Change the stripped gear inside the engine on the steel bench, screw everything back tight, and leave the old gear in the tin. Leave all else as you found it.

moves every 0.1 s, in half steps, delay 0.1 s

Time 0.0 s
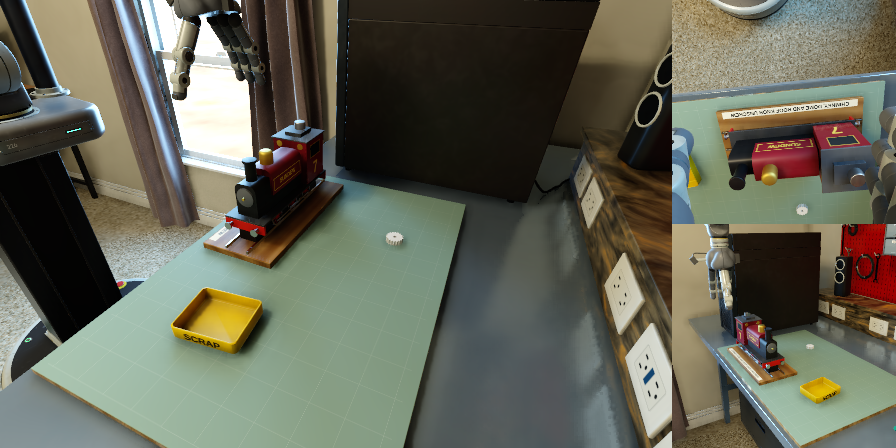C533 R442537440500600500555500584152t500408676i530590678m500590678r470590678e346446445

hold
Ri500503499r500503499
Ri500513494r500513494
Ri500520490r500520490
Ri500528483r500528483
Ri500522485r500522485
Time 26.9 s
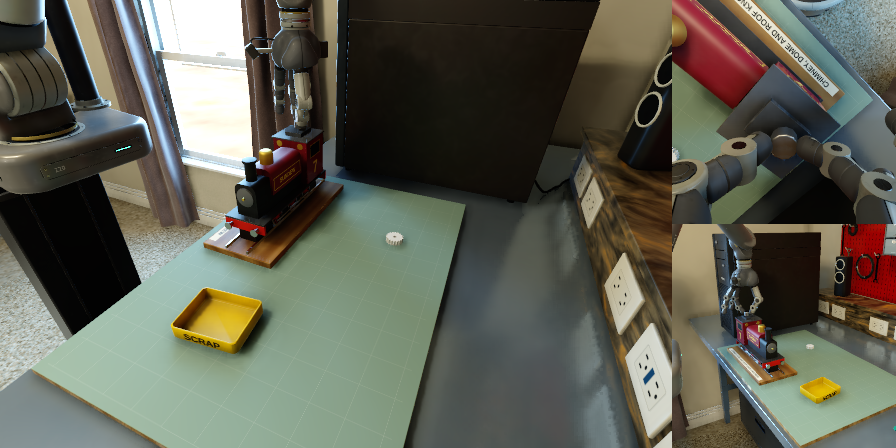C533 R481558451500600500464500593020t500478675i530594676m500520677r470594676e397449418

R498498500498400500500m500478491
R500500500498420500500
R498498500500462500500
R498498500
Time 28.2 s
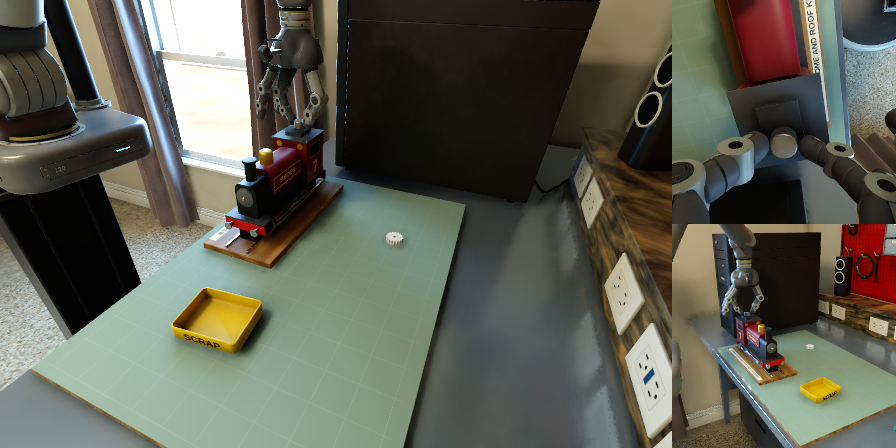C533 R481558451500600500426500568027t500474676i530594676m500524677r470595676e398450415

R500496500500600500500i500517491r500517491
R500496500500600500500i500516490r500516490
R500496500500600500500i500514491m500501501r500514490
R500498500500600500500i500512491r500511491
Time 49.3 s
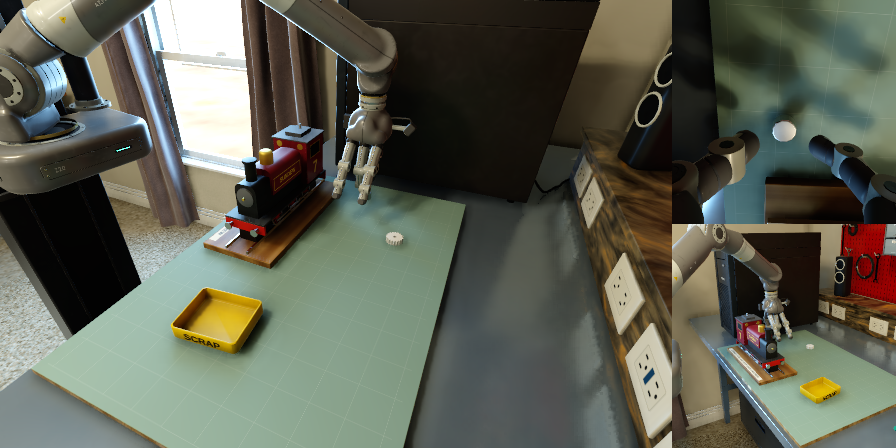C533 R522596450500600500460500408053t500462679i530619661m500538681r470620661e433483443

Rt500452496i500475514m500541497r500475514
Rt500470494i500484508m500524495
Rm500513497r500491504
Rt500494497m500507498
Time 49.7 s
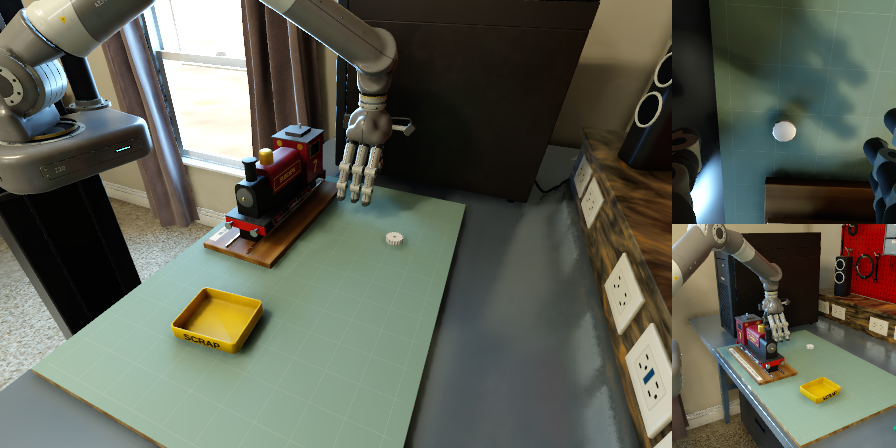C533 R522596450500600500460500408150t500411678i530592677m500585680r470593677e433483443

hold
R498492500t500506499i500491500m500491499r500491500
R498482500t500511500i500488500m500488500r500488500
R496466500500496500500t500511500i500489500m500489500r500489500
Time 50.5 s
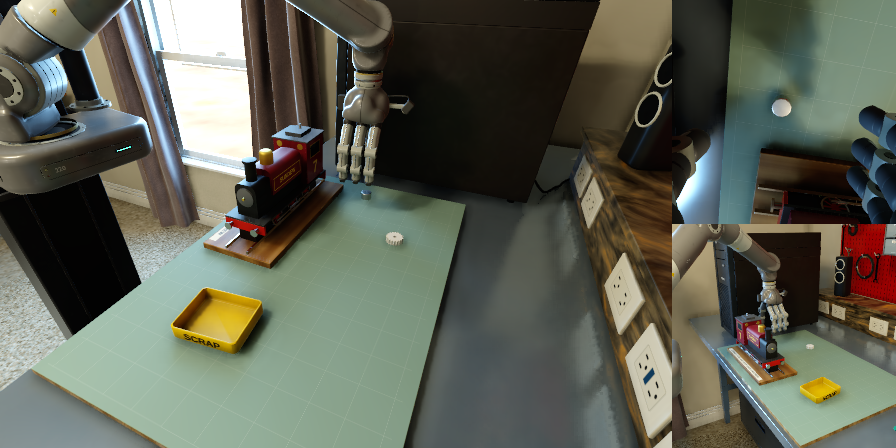C533 R518582450501600500476500403123t500423676i530571678m500570678r470571678e428476442

R432418497500426502500t500507499i500496500m500496500r500495500
R430420497500422502500t500507499i500496500m500497500r500496500
R430420497500420502500t500499500i500498500m500498500r500498500
R426422497498418502500t500508501i500492500m500492500r500493500
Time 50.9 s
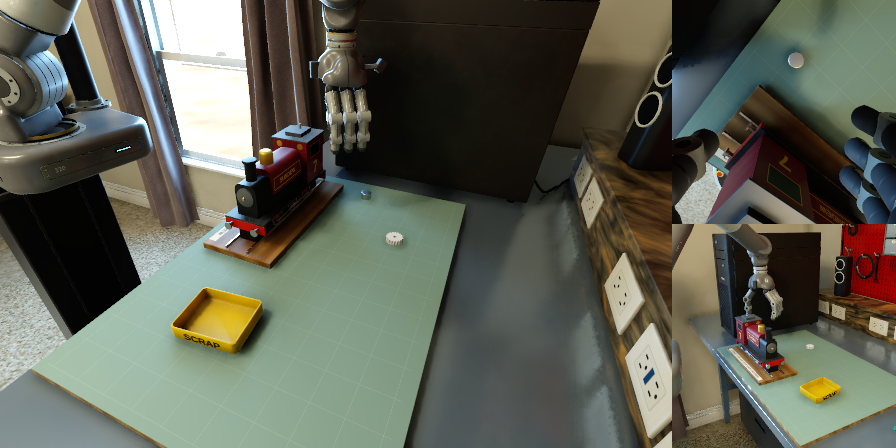C533 R503564449501600500533500405110t500431676i530565678m500565678r470565678e413459436

R424426497498416502500t500503500i500499500m500499500r500499500
R424444497500418504500t500509500i500496500m500496500r500495500
R428474495500422504500t500501499i500502500m500503500r500502500
R448506497500442504500m500502500
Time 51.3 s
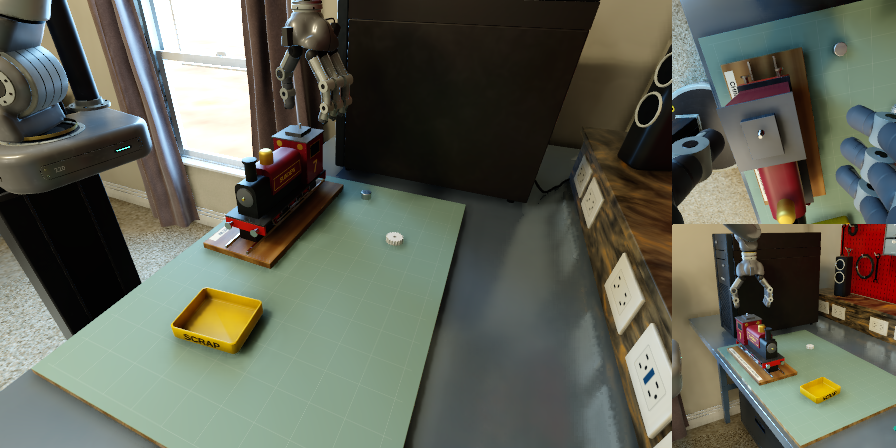C533 R486550449501600500582499443102t500436676i530561678m500561678r470561678e396448431

R478524500500474502500
R498524502
R502512500
hold
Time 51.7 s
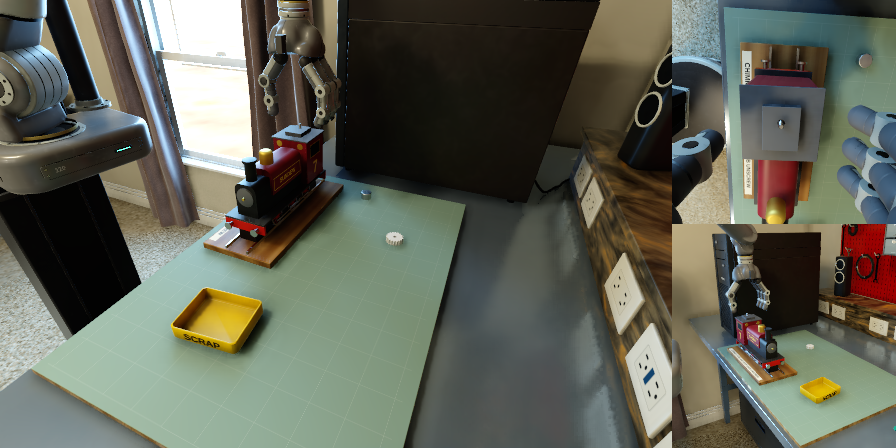C533 R481554449500600500592500460105t500435676i530563678m500563678r470563678e392446430

R498500500
hold
R500510500
R500526498500498500500
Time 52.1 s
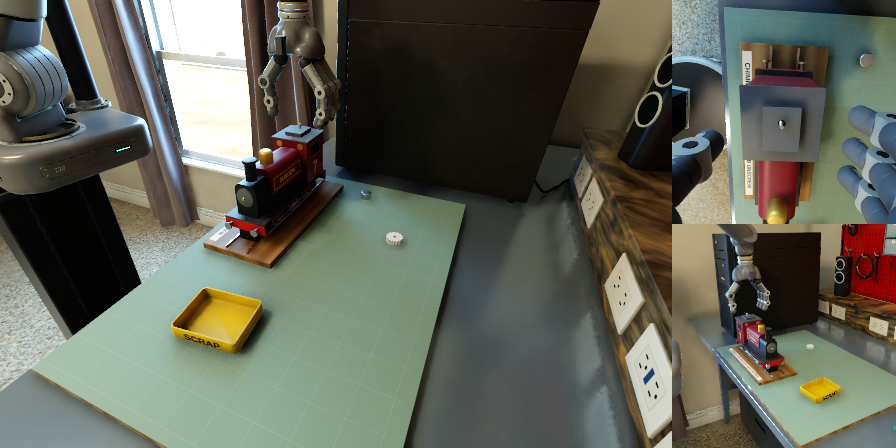C533 R481555449500600500591500460105t500435676i530563678m500563678r470563678e392446430

R500544498
R500556500
R500554500
R498542500
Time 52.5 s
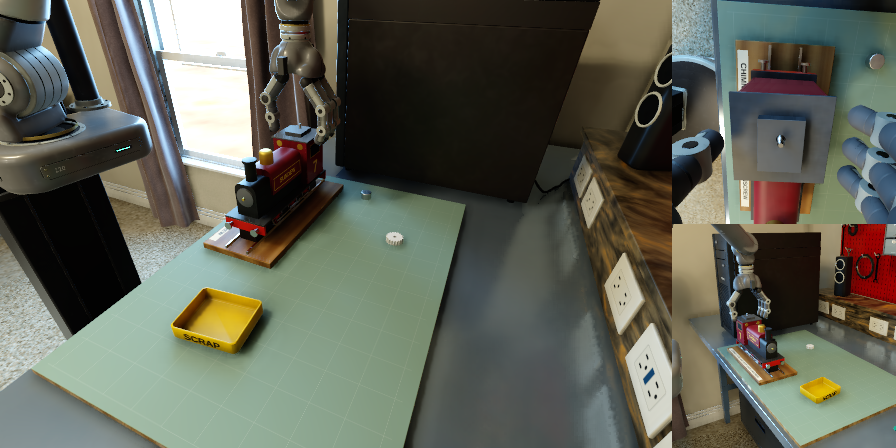C533 R481566449500600500592500460105t500435676i530563678m500563678r470563678e397449430

R500530500
R500522500
R498516500
hold
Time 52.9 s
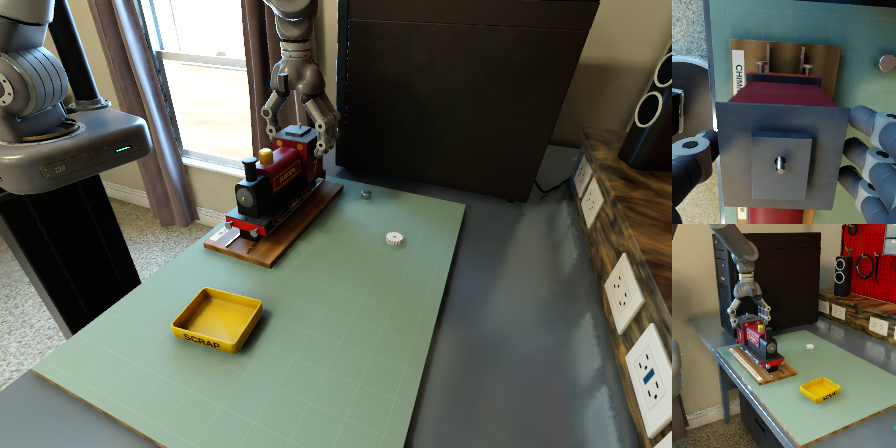C533 R481571449500600500592500460105t500435676i530563678m500563678r470563678e399450430

hold
hold
Rt500509500i500492500m500492500r500492500
Rt500513500i500488500m500489500r500488500
Ri500488500m500489500r500488500
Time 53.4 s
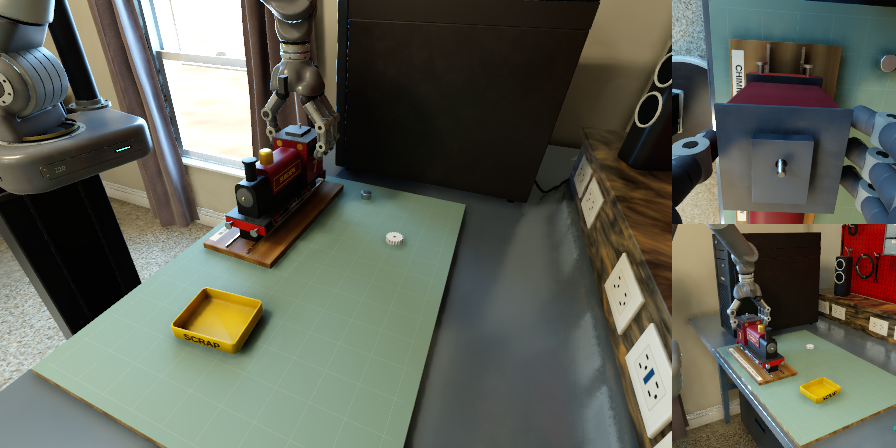C533 R481572449500600500592500460103t500436676i530562678m500562678r470562678e399450430

Ri500495500m500495500r500495500
Rt500492500i500495500m500495500r500495500
Rt500497500i500498500m500498500r500498500
Rt500512499i500489499m500490499r500489499
Rt500526497i500485498m500486498r500485498
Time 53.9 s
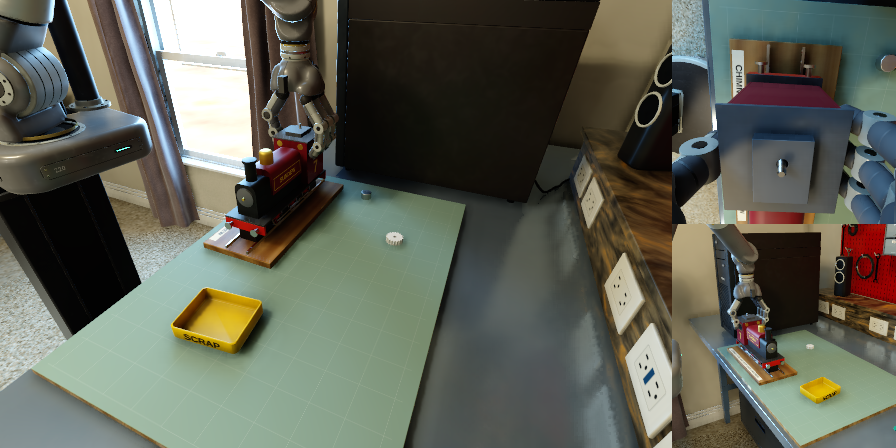C533 R481572449500600500592500460086t500441676i530550678m500550678r470550678e399450430

Rt500527496i500484498m500485498r500485498
Ri500484498m500485498r500484498
R500492500t500521498i500486499m500487499r500486499
R500482500t500517499i500487499m500489499r500488499
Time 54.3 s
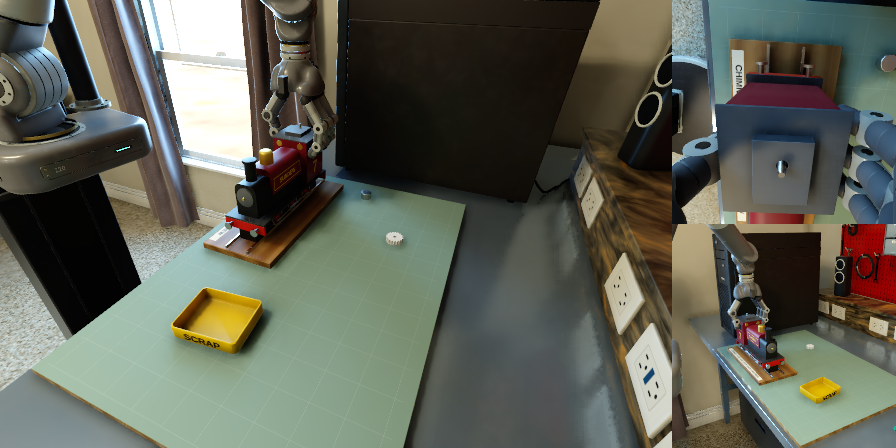C533 R481572449500600500592500460078t500446675i530547678m500547678r470547678e399450430

R500464500t500515499i500489499m500490499r500490499
R500448498t500513499i500490499m500491499
R500438498t500512499i500491499m500492499r500491499
R500432500
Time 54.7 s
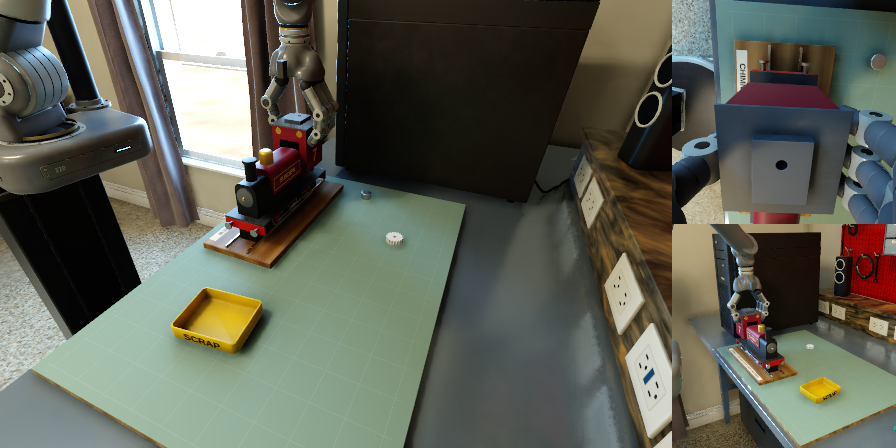C533 R481563449500600500592500460079t500445675i530547678m500547678r470547678e396448430

R500430500
R500430500
R500432500
R500432500
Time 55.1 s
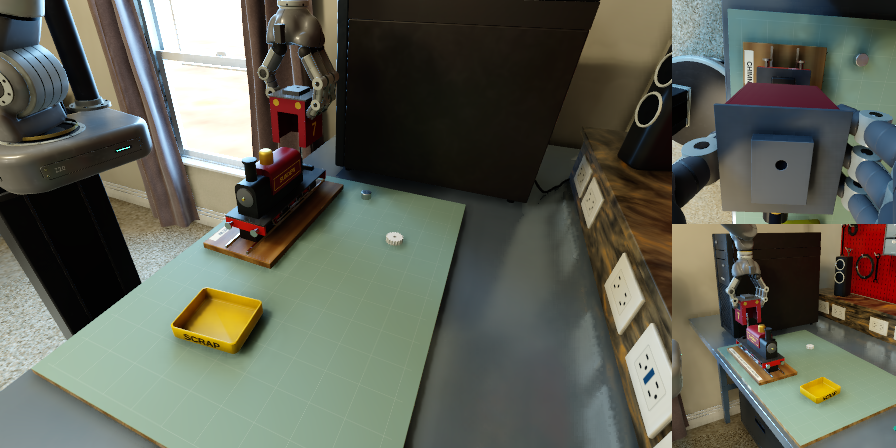C533 R481546449501600500592500460079t500445675i530547678m500547678r470547678e389445430

R502440484
R504452454
R507476424
R509504404
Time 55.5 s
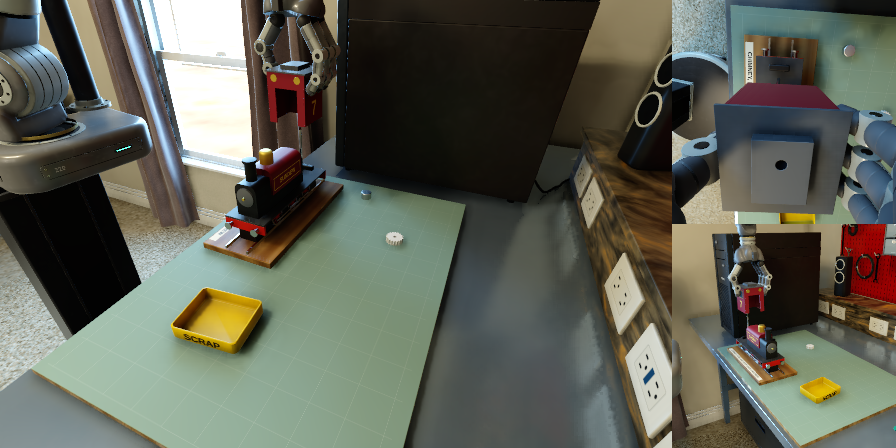C533 R482536442501600500592500460079t500445675i530547678m500547678r470547678e386444429

R509522396
R509528396
R509530396
R509532398
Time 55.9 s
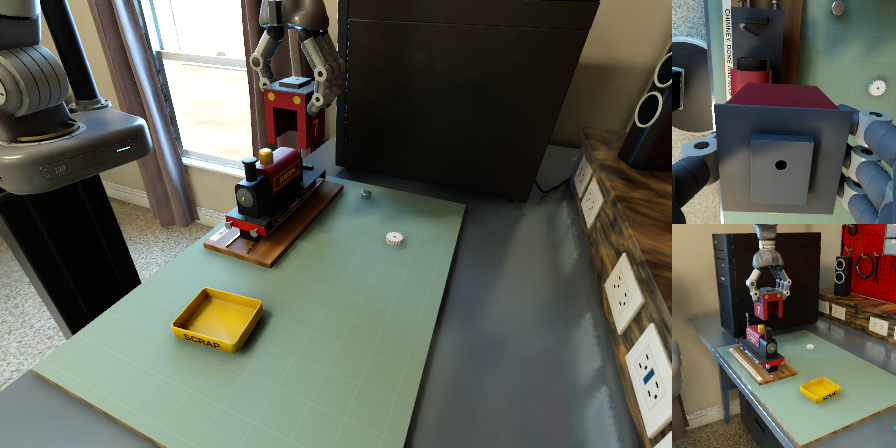C533 R484542416500600501592500460079t500445675i530547678m500547678r470547678e389445422

R509532398498500500500
R507534398
R507534398
R509536398
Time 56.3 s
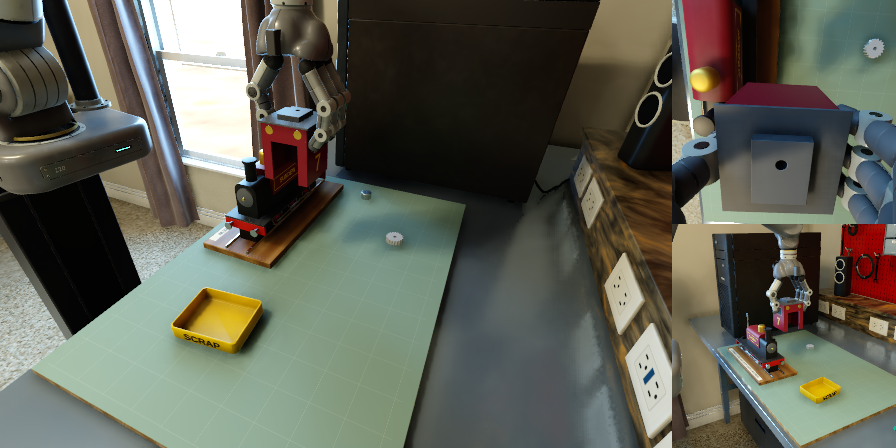C533 R485548396500600500592500461079t500445675i530547678m500547678r470547678e393447417

R509536400
R509536400
R509536400
R507536398
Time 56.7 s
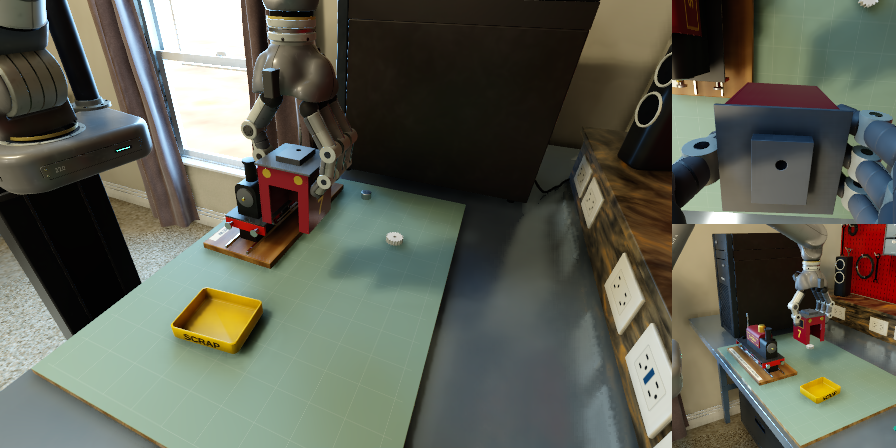C533 R487557374500600500592500461079t500445675i530547678m500547678r470547678e400453409

R507536400500502500500
R509534400
R509534400
R507536398
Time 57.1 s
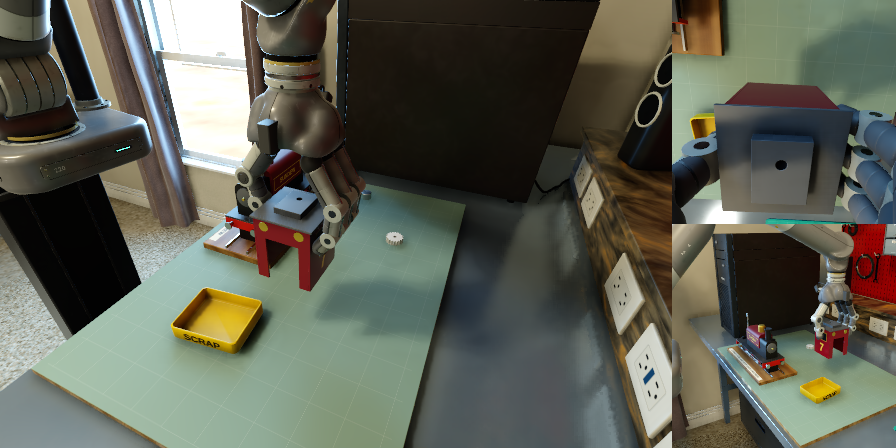C533 R489565351499600501592501460079t500445675i530547678m500547678r470547678e407461398

R507538400
R509538402
R509546414498500498500
R505558436
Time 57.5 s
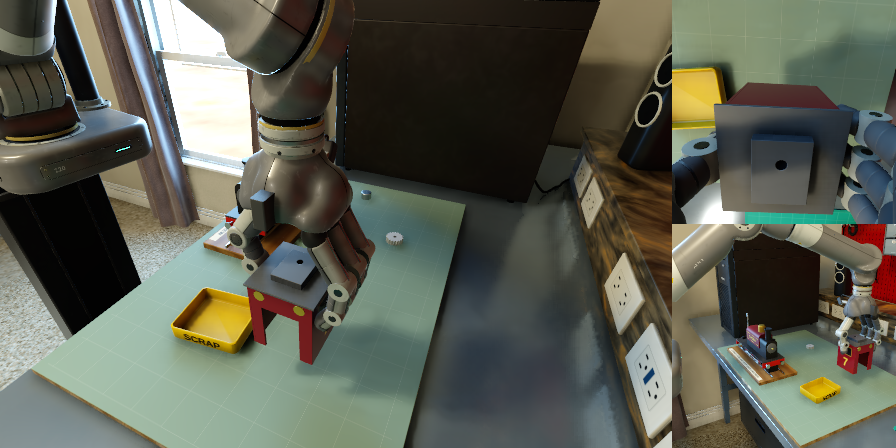C533 R490574329499600501592501460079t500445675i530547678m500547678r470547678e414474385

R504556462
R502540486
R500526500
R500520502
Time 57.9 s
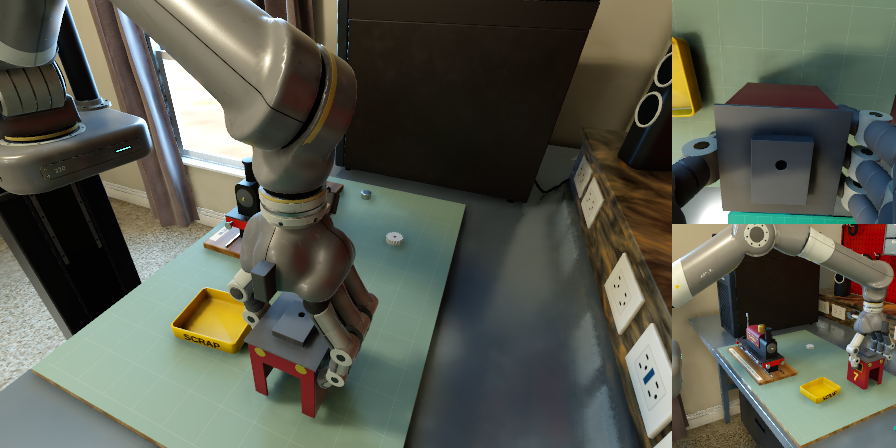C533 R491586321500600500592500460079t500445675i530547678m500547678r470547678e417483378

R500514502
R500506502
hold
hold
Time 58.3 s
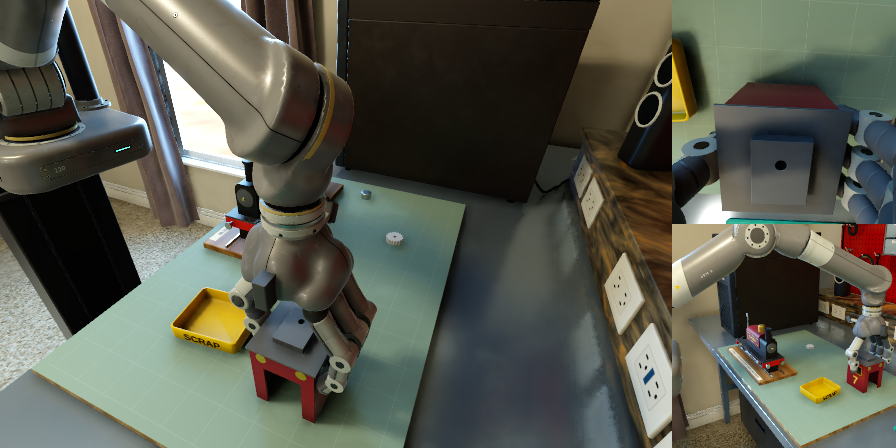C533 R491588321500600500591500460079t500444675i530547678m500547678r470547678e418484378

hold
R500500500t500506500i500496500m500496500r500496500
Rt500501500i500500501m500500501r500500501
Rt500499500i500502500m500502500r500502500
Rt500497500i500503500m500503500r500503500
Rt500496500i500504499m500504499r500504499
Rt500492500i500510500m500510500r500510500
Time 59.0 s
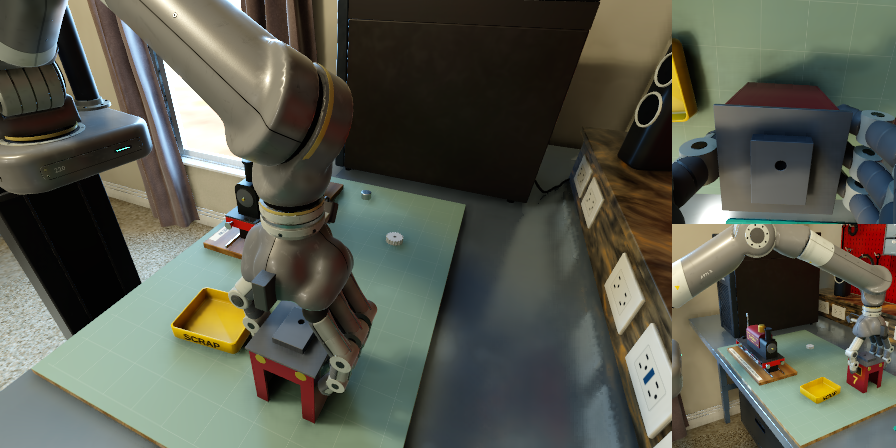C533 R491588321500600500591500460084t500442675i530550678m500549678r470549678e418484378

Rt500489500i500513500m500513500r500513500
Rt500493500r500511500
Rt500498501
hold
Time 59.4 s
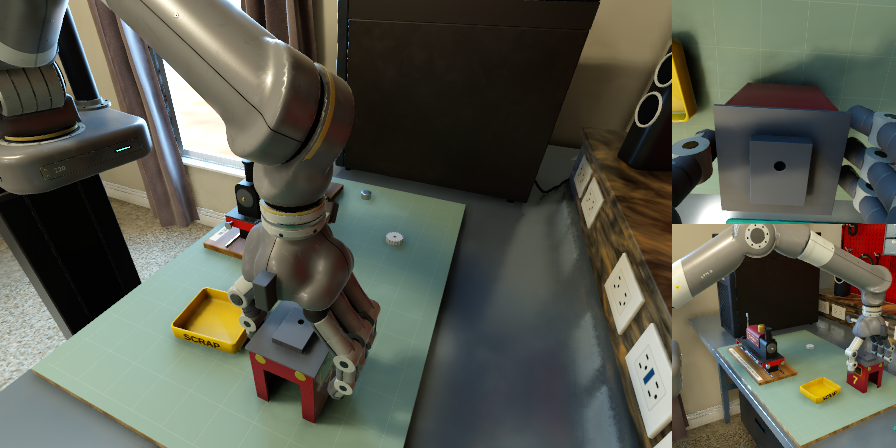C533 R491588322500600500592500460105t500433676i530562678m500562678r470562678e418484378

Rt500501500
hold
R500488500
R500468500
R500450500
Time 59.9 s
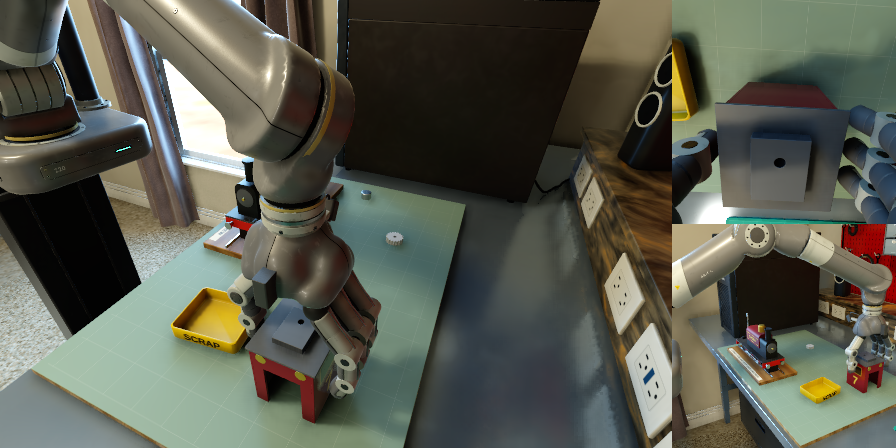C533 R491586321500600500592500460105t500434676i530563678m500563678r470563678e417483378

R500442500
R498456500
R498480500
R500496500
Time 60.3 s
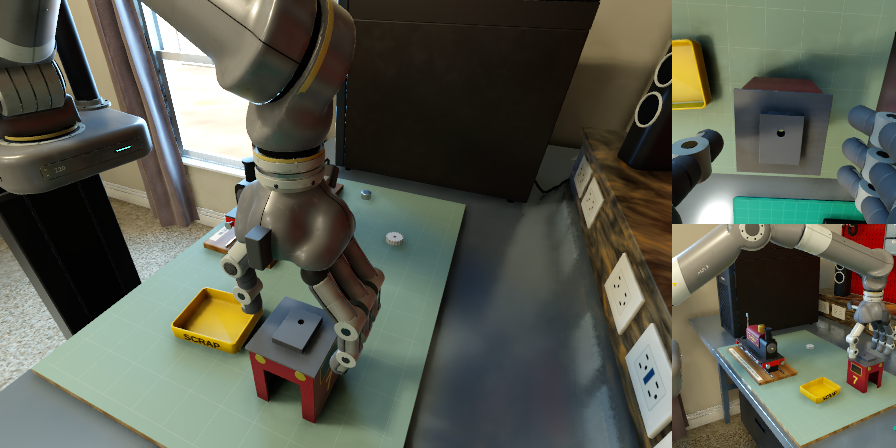C533 R491576322500600500592500460105t500434676i530563678m500563678r470563678e416480380

hold
hold
Rt500499500i500504500m500502500r500504500
Rt500492502i500520499m500509501r500516499
Rt500485503i500537494m500518502r500540492
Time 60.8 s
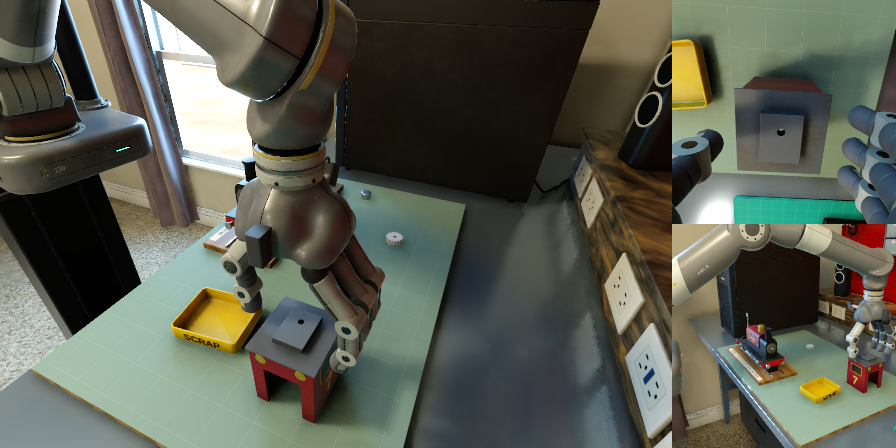C533 R491576322500600500592500460106t500434676i530564678m500563678r470564678e416480380

Rt500477500i500549484m500523500r500545488
Rt500483500i500542480m500518499r500539484
Rt500490499i500526484r500523487
Rt500494499i500512491m500504499r500512491
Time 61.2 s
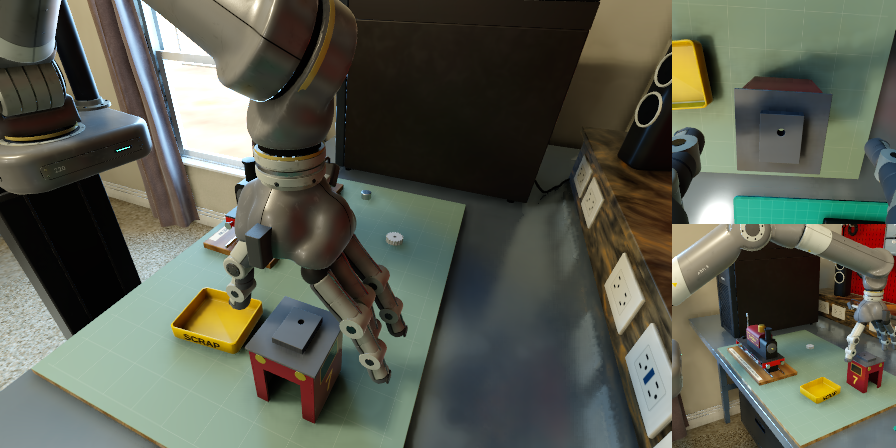C533 R491576322500600500592500460150t500414677i530613666m500587679r470610668e416480380

Rr500508493
Rt500497499r500505496
R500494500t500507499m500492500
R500484500t500511499m500488500
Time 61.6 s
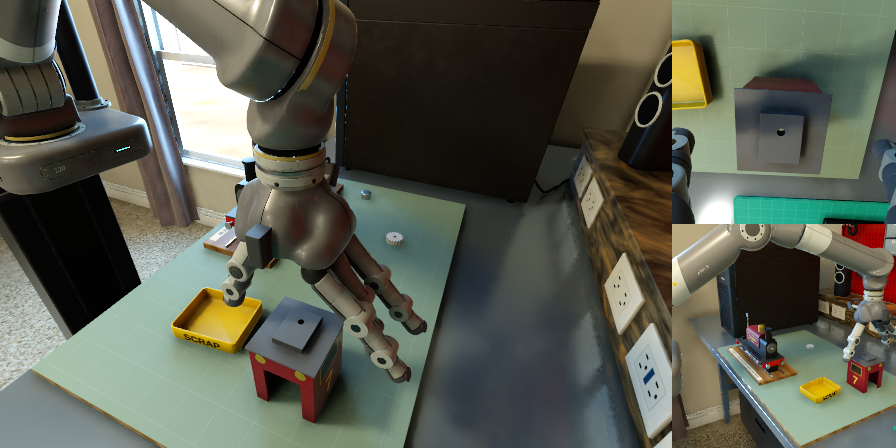C533 R491576322500600500592500460152t500408676i530625657m500590678r470625657e416480380

R498470506500506500500t500510499m500488500
R492456518500516500500t500509499m500489499
R484450542500538500500t500508500m500489500
R475454570500564500500t500508500m500489500
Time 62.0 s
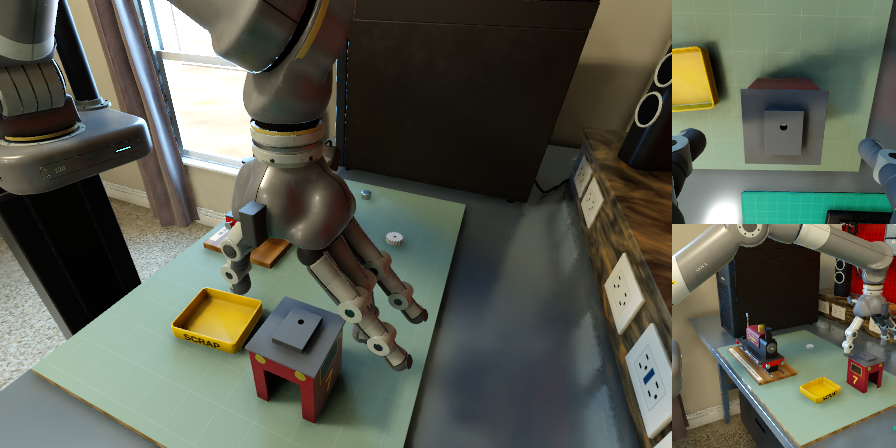C533 R490570323500600500589500454133t500420676i530625657m500576678r470625657e414476382

R469462586500580500500t500507500m500488500
R467470590500584500500t500507500m500488500
R467474590502584502500t500507500m500488500
R467474590502584502500t500508500m500488500
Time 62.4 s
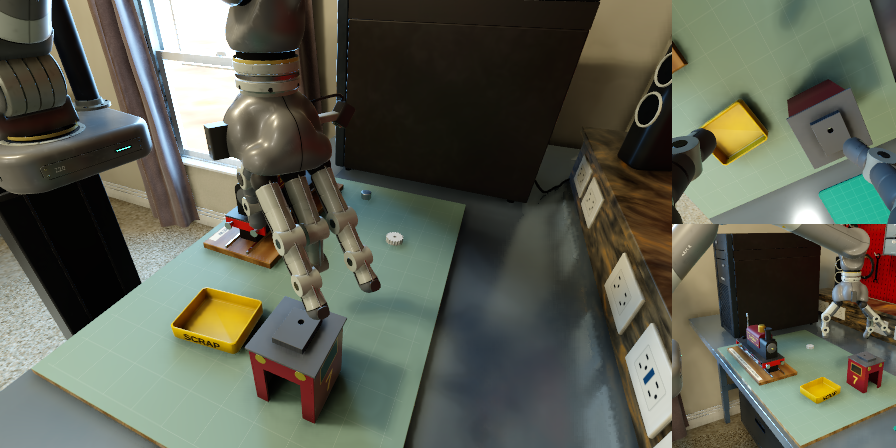C533 R483560343501600499543499410107t500429676i530625657m500560678r470625657e406459401

R467474588500584502500t500508500m500488500
R469474588500582502500t500509500m500488500
R469474586502582500500t500509500m500488500
R469476584502580500500t500510500m500488500
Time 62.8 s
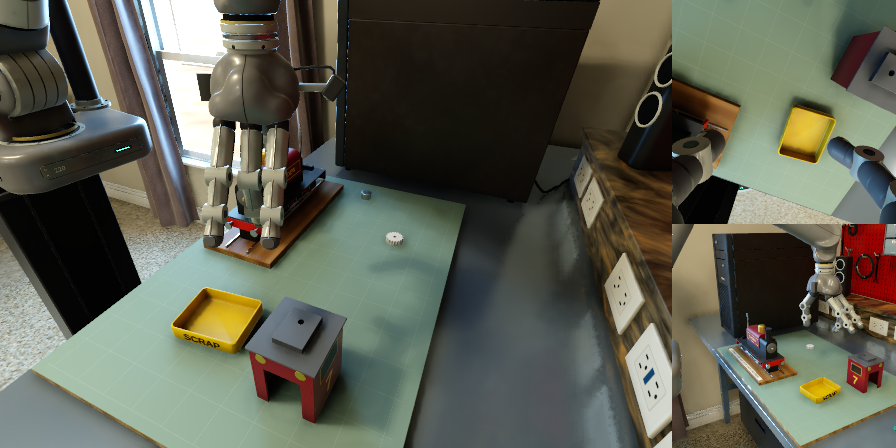C533 R477555361500600499487499401088t500437676i530625657m500548678r470625657e399452412

R471476582502576502500t500510500m500488500
R473476580500576502500t500510500m500488500
R473476580500574502500t500511500m500495500
R471476578502574502500t500511500m500495500
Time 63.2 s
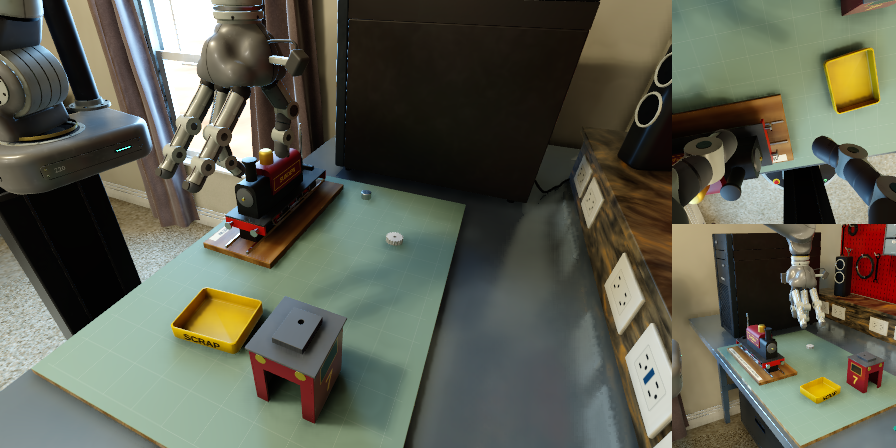C533 R471550379501600500433500426063t500447676i530625657m500534678r470625657e388445422

R471478576502572502500t500512500m500497500
R473482574500570502500t500512499
R475502572500568500500t500513499
R477526564500560500500t500505499i500499501m500491498r500499501
